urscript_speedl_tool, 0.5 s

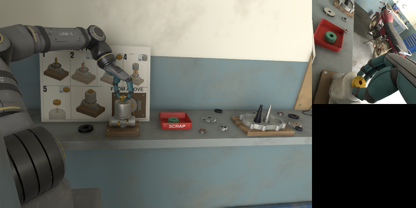R -103 240 667, 0 100 1, 91 0 -42, 19, tips 12 24 104, 20 56 105, 5 55 105. Base. Camera 376, 2 36 93, 100 -6 0

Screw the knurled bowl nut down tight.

speedl(in_tool([0.000, 0.001, 0.000, 0.01, 0.00, 0.61]), a=5)
rq_move(240)
set_thumb([0.000, 0.000, 0.000])
set_index([0.000, 0.000, 0.000])
set_middle([0.000, 0.000, 0.000])
set_base([0.000, 0.000, 0.000])
